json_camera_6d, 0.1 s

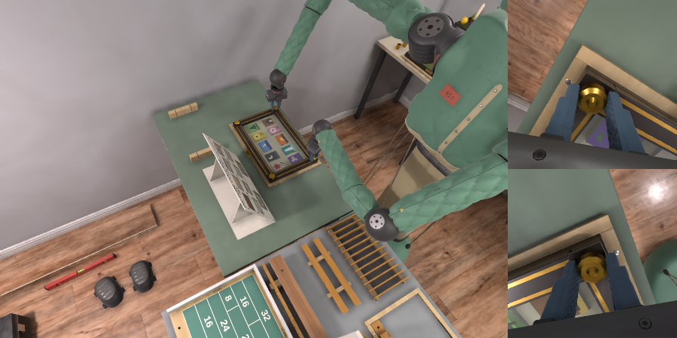R 124 -354 1705, 0 56 83, 96 -23 16, 29. L 306 -63 1510, 0 56 83, -69 60 -41, 28. Base. Camera 1267, 1 -56 -83
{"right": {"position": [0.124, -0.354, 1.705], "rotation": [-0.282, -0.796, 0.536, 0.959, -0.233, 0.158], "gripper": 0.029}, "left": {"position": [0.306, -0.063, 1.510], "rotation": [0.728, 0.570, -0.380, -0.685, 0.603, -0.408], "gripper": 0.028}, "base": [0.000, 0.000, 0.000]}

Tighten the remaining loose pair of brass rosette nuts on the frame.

{"right": {"position": [0.123, -0.354, 1.704], "rotation": [0.201, -0.811, 0.549, 0.979, 0.172, -0.105], "gripper": 0.019}, "left": {"position": [0.306, -0.062, 1.510], "rotation": [0.322, 0.786, -0.528, -0.947, 0.266, -0.181], "gripper": 0.019}, "base": [0.000, 0.000, 0.000]}
